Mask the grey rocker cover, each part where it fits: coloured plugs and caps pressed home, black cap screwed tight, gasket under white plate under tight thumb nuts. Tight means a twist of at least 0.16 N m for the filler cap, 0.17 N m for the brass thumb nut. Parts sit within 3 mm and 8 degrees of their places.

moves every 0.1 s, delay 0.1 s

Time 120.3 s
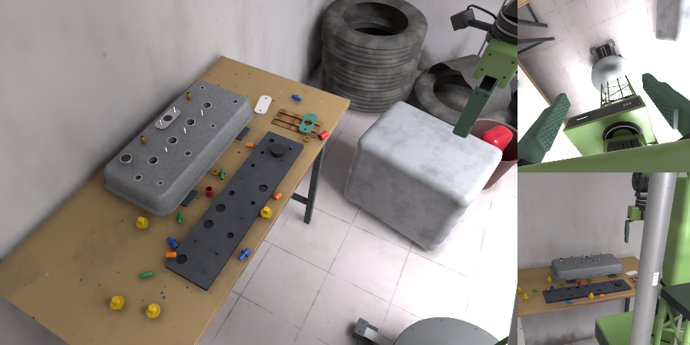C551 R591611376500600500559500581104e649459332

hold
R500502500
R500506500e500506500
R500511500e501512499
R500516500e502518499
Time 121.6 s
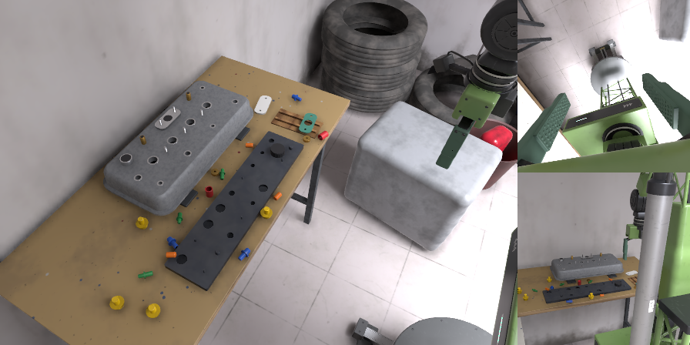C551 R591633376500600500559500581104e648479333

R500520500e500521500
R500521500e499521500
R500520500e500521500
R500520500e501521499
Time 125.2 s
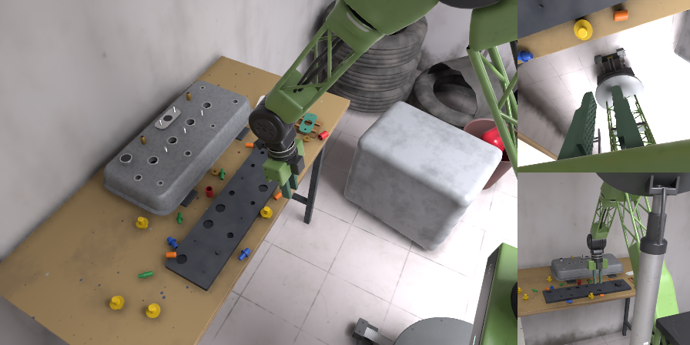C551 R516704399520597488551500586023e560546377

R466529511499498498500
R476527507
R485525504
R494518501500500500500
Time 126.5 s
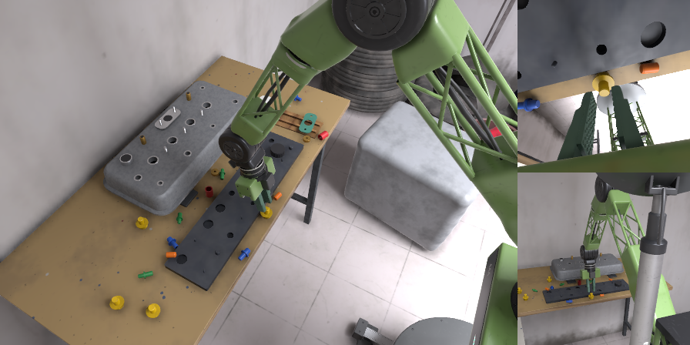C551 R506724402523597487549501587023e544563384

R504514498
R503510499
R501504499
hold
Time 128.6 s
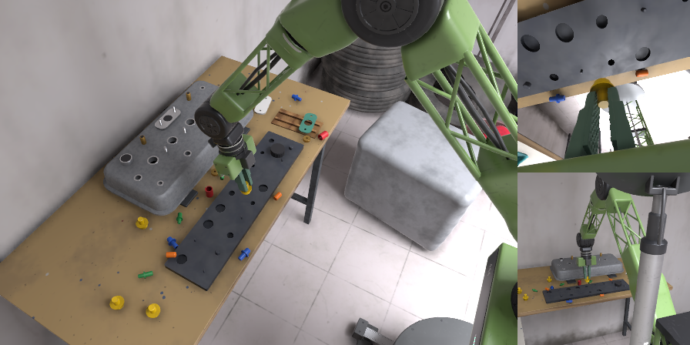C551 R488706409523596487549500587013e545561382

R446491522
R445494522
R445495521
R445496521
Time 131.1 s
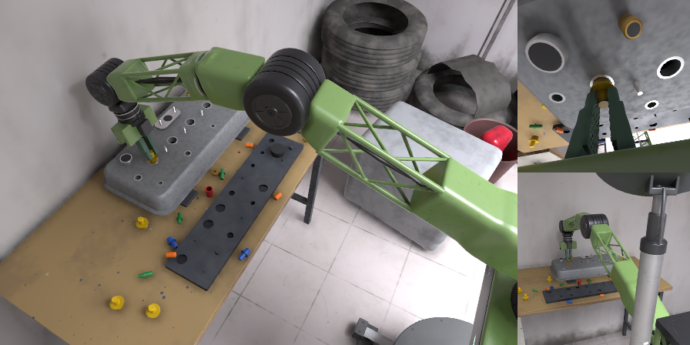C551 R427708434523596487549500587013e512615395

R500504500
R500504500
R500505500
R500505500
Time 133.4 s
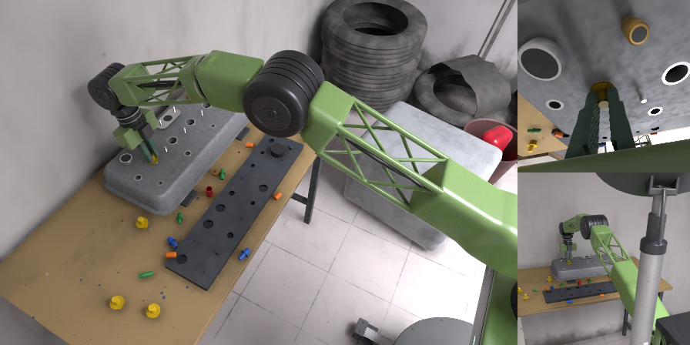C551 R427711434523596487549500587013e512616395

hold
hold
hold
hold
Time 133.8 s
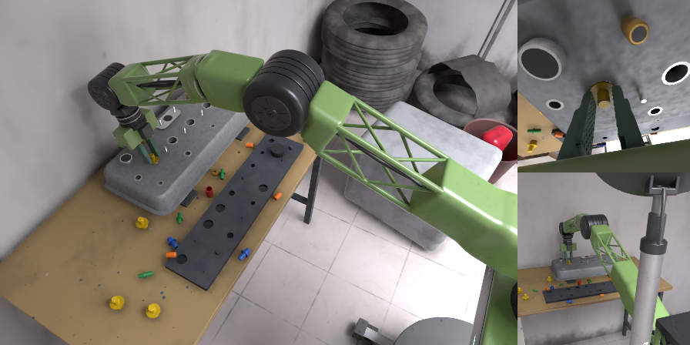C551 R427711434523596487549500587024e512616395

hold
R500494500
R499487498
R498478490501500501500
R497476478502500503500
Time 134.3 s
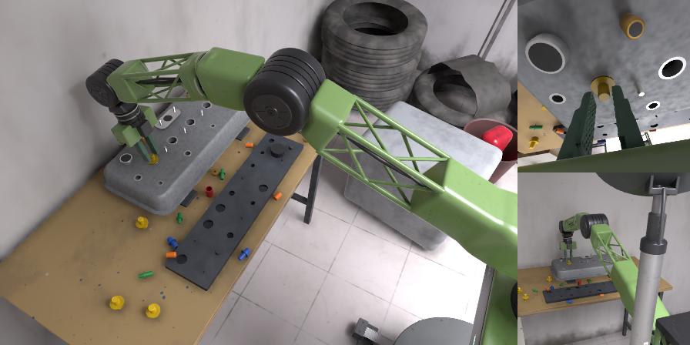C551 R427706432523597487549500587024e513613393

R496485461503500506500
R494499448504500508500
R493510442505500508500
R493515444505500509500
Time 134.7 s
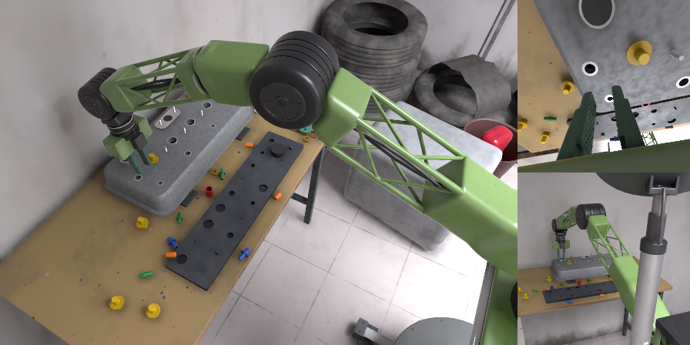C551 R424704412513599493549500587024e516596379

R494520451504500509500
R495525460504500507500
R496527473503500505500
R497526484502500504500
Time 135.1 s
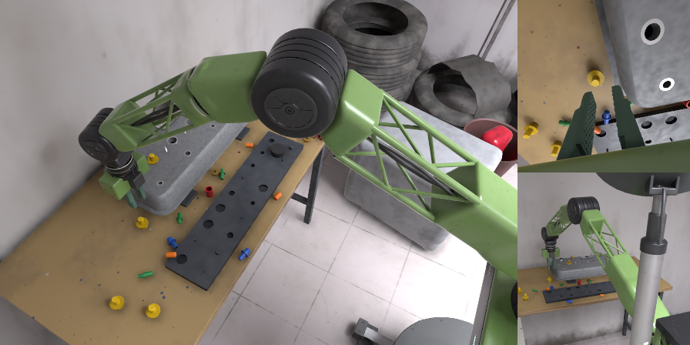C551 R422714395502600499549500587024e515590368

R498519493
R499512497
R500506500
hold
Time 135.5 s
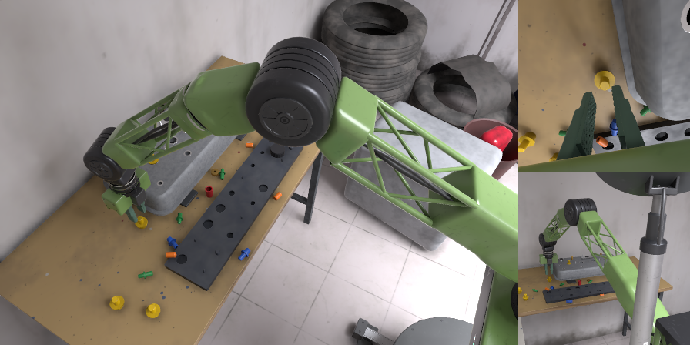C551 R422720393500600500549500587024e514592367

R500500500
hold
R500499500
R499495500
R497491502
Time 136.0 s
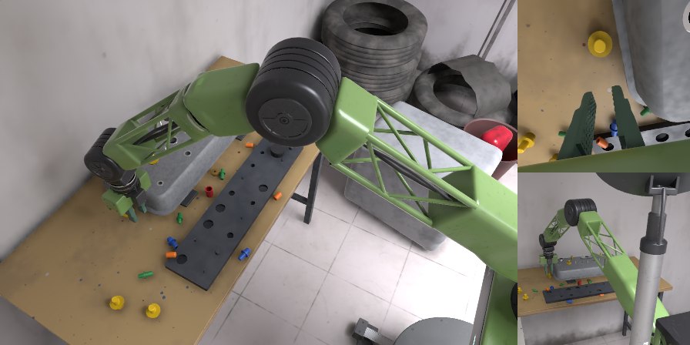C551 R422720393500600500549500587024e514592367

R488491509
R479495517
R477503519
R481507516
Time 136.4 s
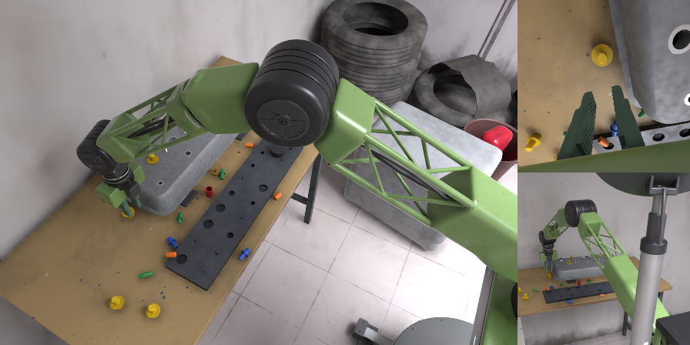C551 R416717398500600500549500587024e511598370

R488507509
R494507504
R498504501
hold
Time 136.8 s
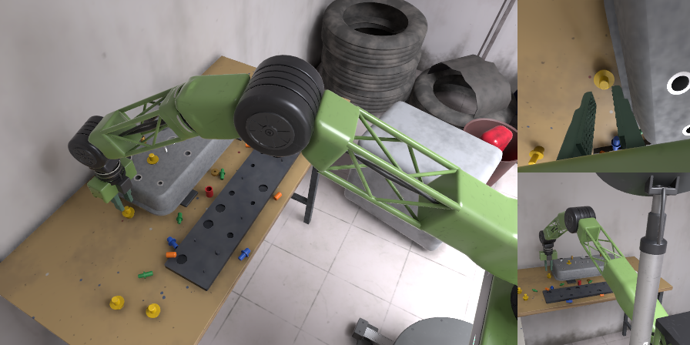C551 R411719401500600500549500587024e509603371

hold
hold
R499508501
R498515502
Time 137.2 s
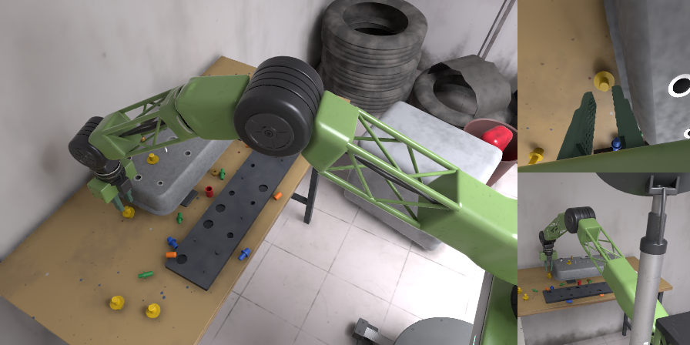C551 R411721401500600500549500587024e509604372

R498519502
R499516501500500501500
R500512500
R500509500
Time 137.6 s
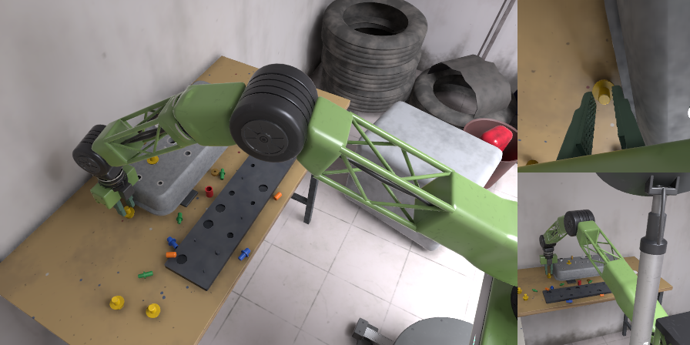C551 R410728402500600500549500587024e507608372

R500505500
hold
R500500500500500500477
hold
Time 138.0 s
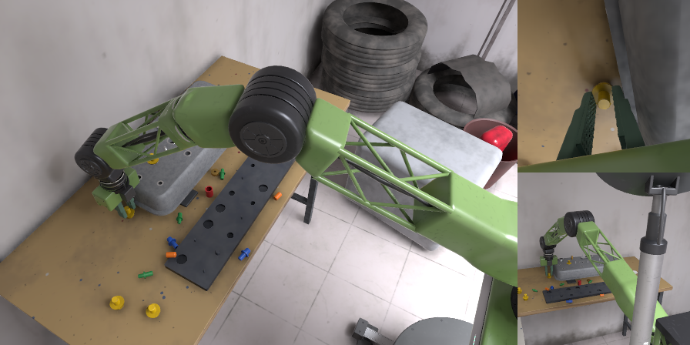C551 R410729402500600500549500587020e507609373

hold
hold
hold
hold
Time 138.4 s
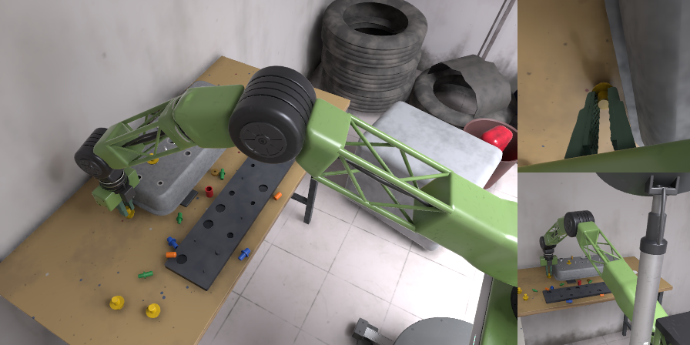C551 R410729402500600500549500587013e507609373

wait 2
R500494500
R500487500
R500475500
R501465502
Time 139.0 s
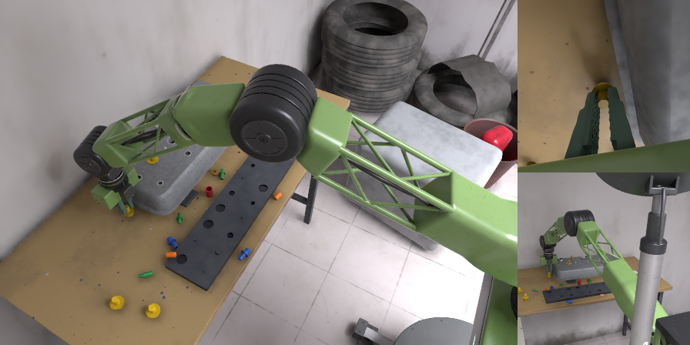C551 R410725402500600500549500587013e508606372

R503453506
R506447511
R509448519
R514454528
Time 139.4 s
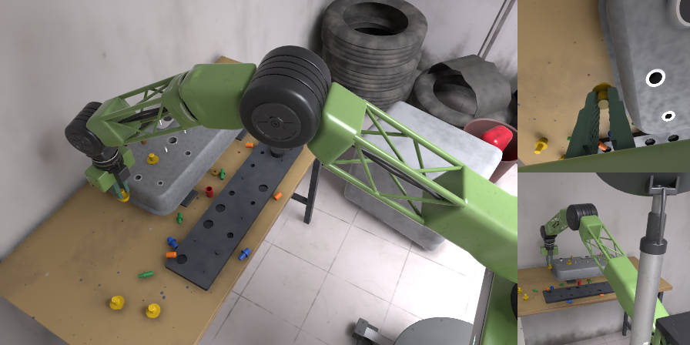C551 R412705405499600500549500587013e514595373

R519467539
R522480545
R524494550
R525504551
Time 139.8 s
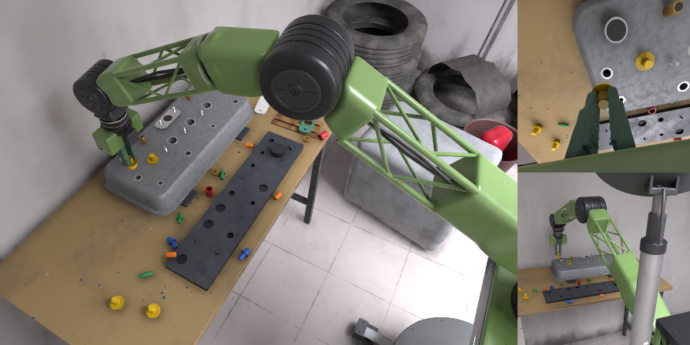C551 R420693422499600500549501587013e522589383

R525510551
R524511550
R522512545
R519514538
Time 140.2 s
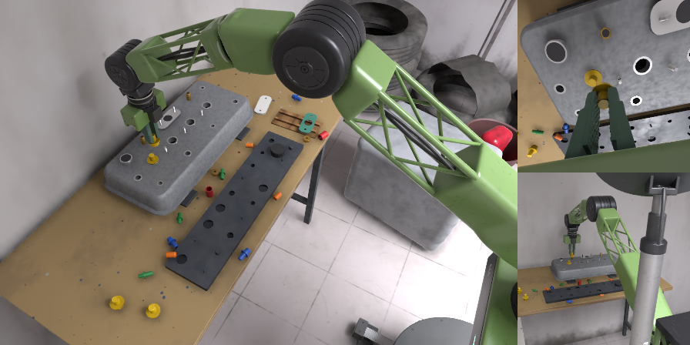C551 R431696444500600499549501587013e527591396

R513517526
R508519517
R504516508
R502511503
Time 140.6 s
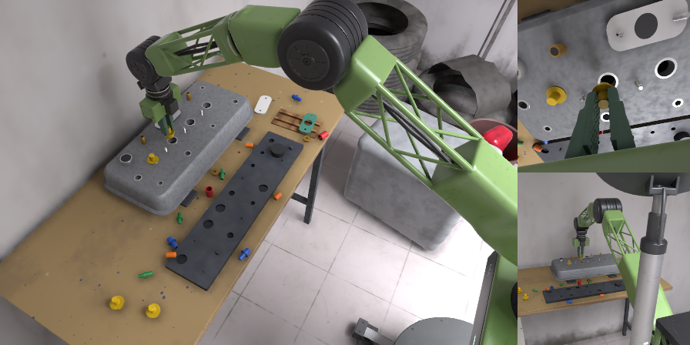C551 R436704454500600500549501587013e528594401

R500505500
hold
hold
hold
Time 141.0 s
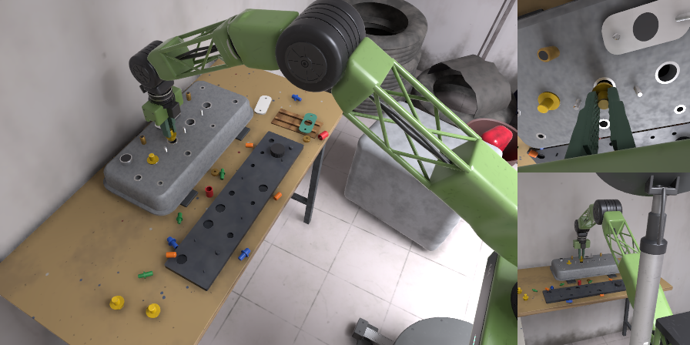C551 R436706454500600500549500587013e527595402

R500501500
R501502500501500500500
R501504500
R500504500
R500505500
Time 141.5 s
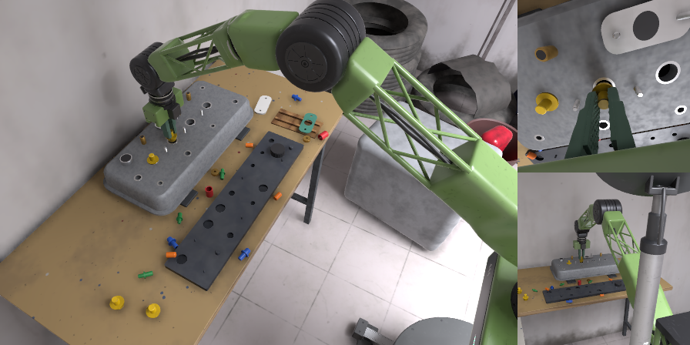C551 R436707454500600501549500587013e527595402

R500506500
R500505500
R500506500
R500505500
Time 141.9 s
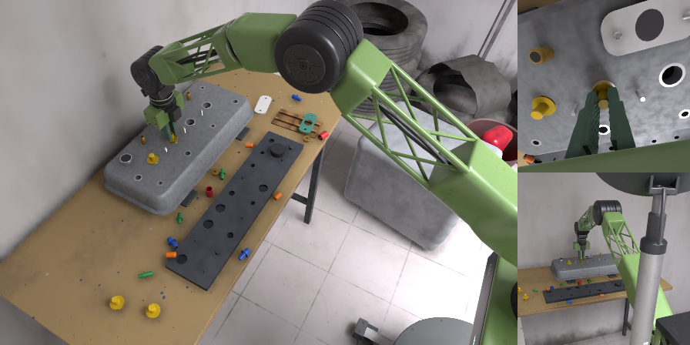C551 R436710454500600501549500587013e527596402

R500505500
R500504500
R500502500
hold
hold
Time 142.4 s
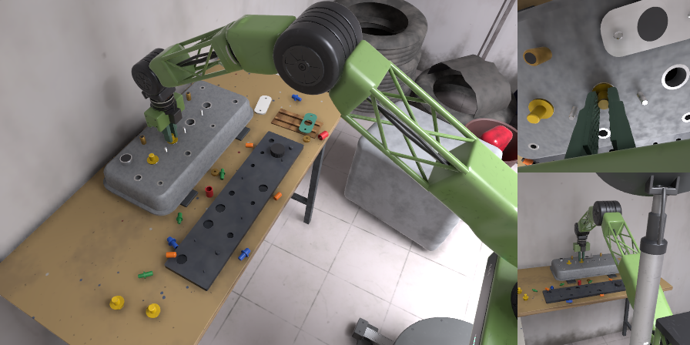C551 R436711454499600501549500587013e526597402

R500505500
R500507500
R500510500
R500512500
R500513500500500500500
R500514500
hold
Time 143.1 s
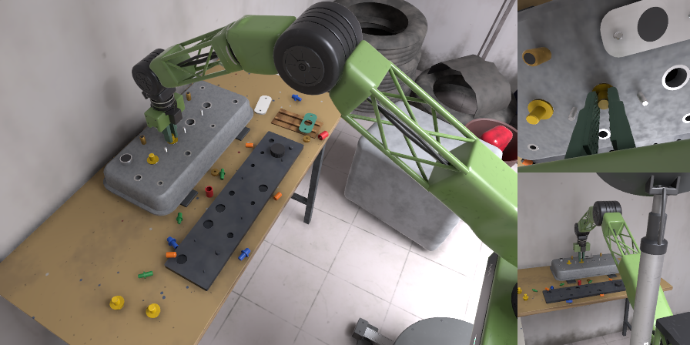C551 R436711454499600501549500587013e526597402

hold
R500509500
R500505500
R500503500
R500501500
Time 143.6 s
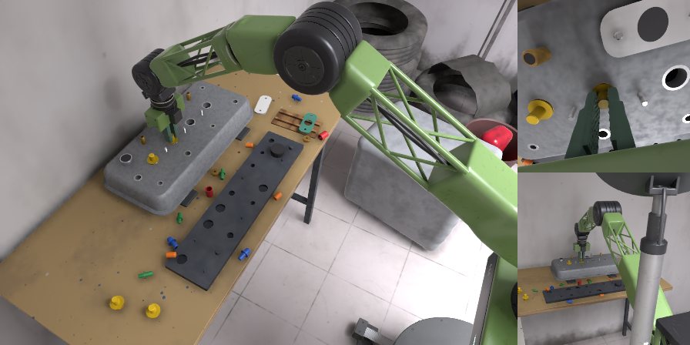C551 R436711454499600500549500587013e526597402

R500500500
R500500500500500500510
hold
hold
hold
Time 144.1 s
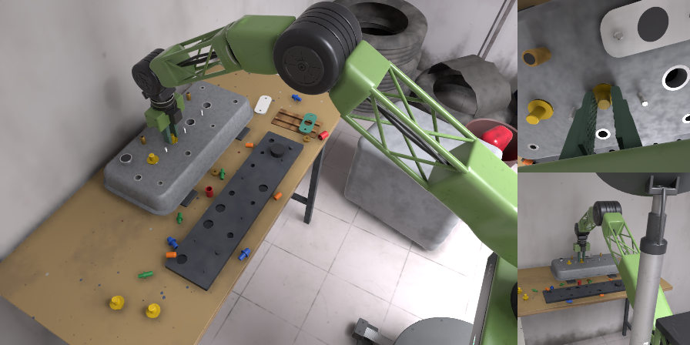C551 R436711454499600500549500587023e526597402

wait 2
R500494500
R500487498500501500500
R500479489499505502500
R501477478498511504500
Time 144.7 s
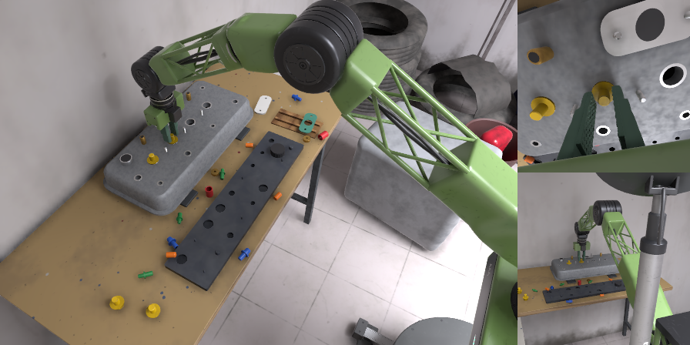C551 R436707454499600500550500586023e528593401

R503485461496519507500
R503497447493526510497
R503505443491531510500
R503507447490532510497
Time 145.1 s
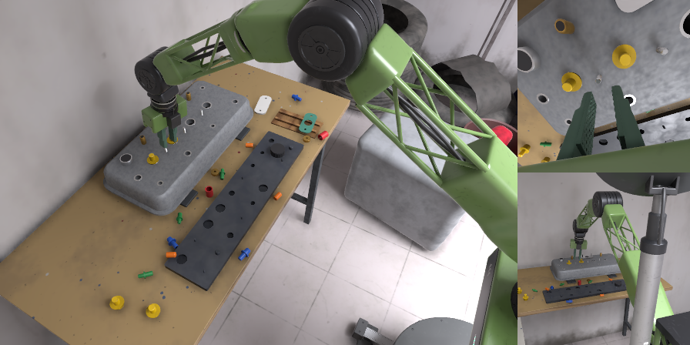C551 R437703435487599495574513566020e533578391

R502508450488532510500
R502507453487532510500
R502506457486530509500
R501505460485527508500
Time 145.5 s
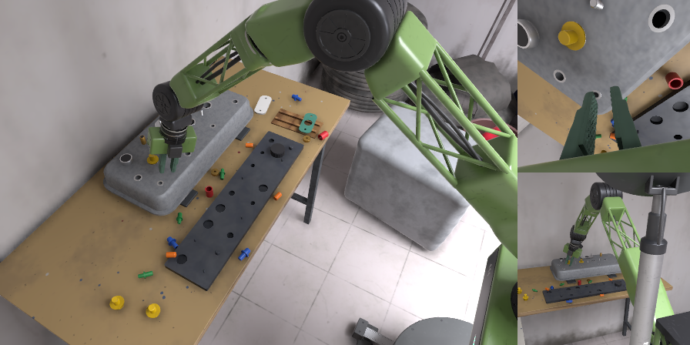C551 R438706415469594489592533522020e537570383

R501505465485523507500
R501504468486521506500
R501504470487520505500
R501503472487518504500
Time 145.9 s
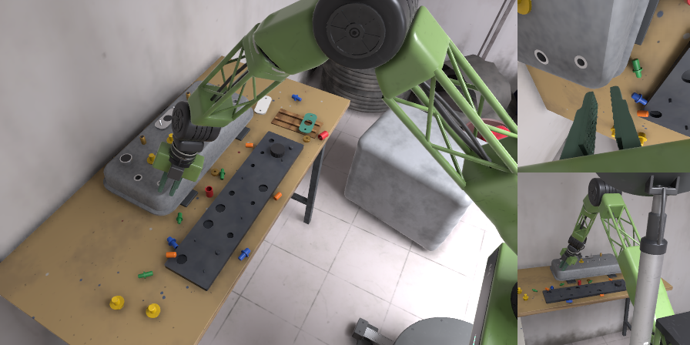C551 R439708400455588483589542482020e538566378

R501503473487517504500
R501503472486517504500
R501503470485517504500
R501503469483517504500
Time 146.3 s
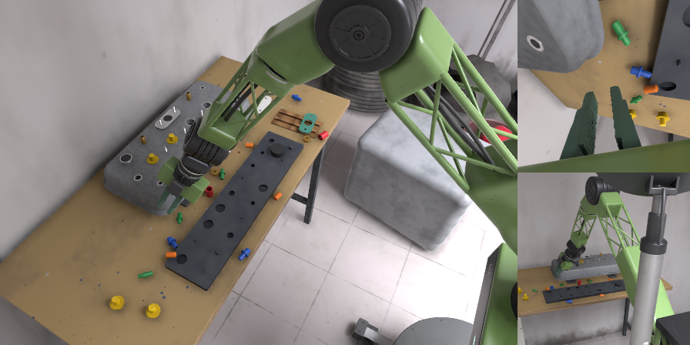C551 R439709388445581480578541452020e537565374

R502504467482518504500
R502505462480519504500
R502506456479520504500
R502513459478519504500
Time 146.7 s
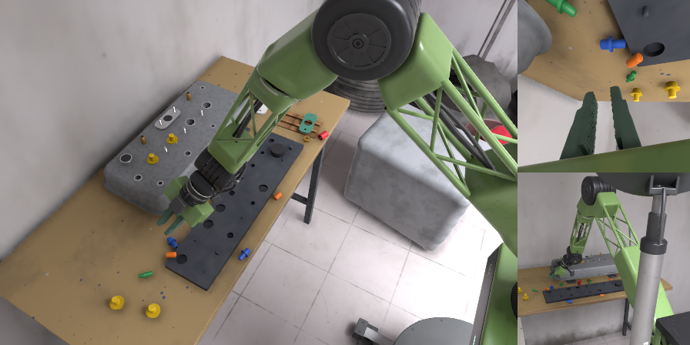C551 R440711372434571475558527423020e534566368

R501523467479516504500
R496528479482513503500
R490526488487509502500
R488517494492505501500
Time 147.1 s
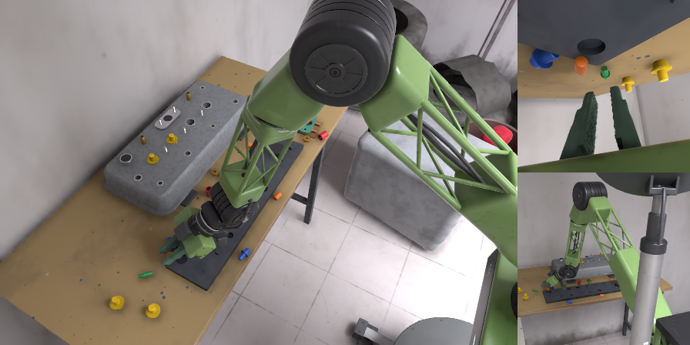C551 R439721360425561473538505408020e525576366

R490511497495503501500
R495504498
hold
R500500500
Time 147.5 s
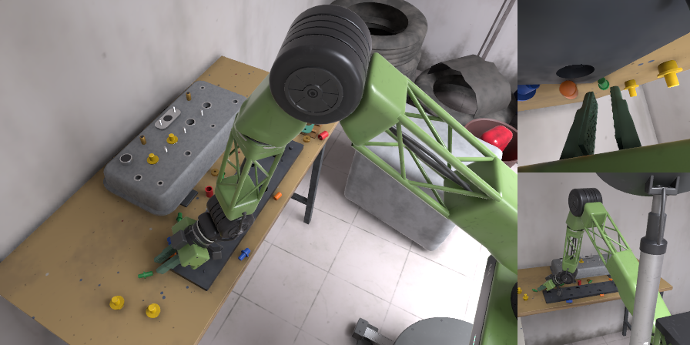C551 R436725359424558472535500406020e522579365

hold
hold
R496503499
R490507497501499499500
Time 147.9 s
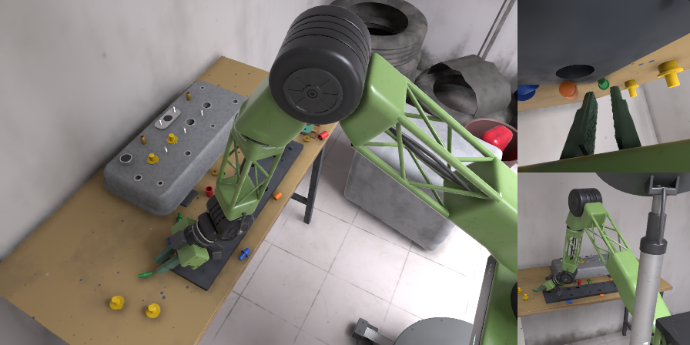C551 R436725359424558472535500406020e522580365

R487511496
R488510495
R490509496
R492505497
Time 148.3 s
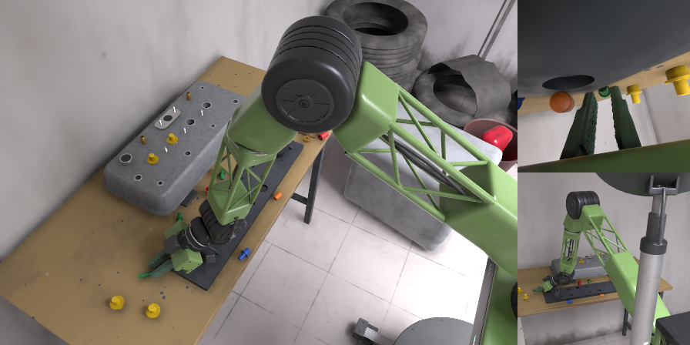C551 R431729357424559472536500407020e518584364

R496503498
hold
hold
R500500501500500500481
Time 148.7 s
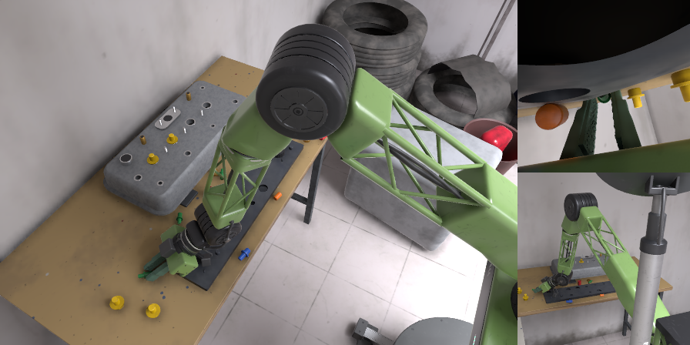C551 R429730356424559472535500406020e518585363

hold
hold
hold
hold
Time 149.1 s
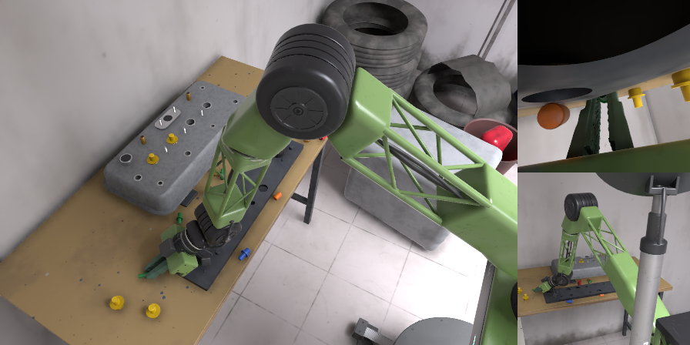C551 R429730356424559472535500407011e518585363

hold
hold
hold
R499494500
R499487501502498501500
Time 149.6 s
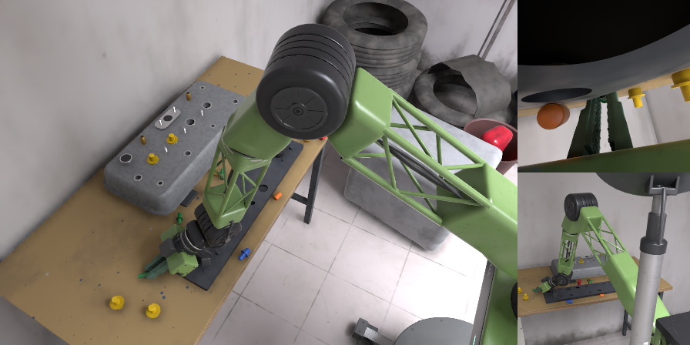C551 R429729356424559472535500407010e518584363

R500481504508490502500
R501479508515482503500
R501480513520477504500
R501484517522473505500
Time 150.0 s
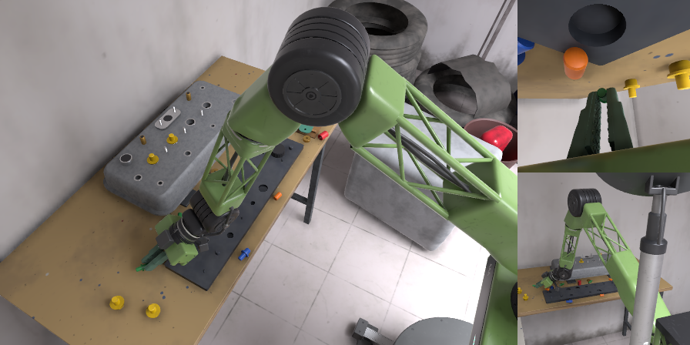C551 R429721359429562467555520419010e523578366

R501487519522471506500
R501489518522470507500
R501492517521470508500
R501493517520469509500
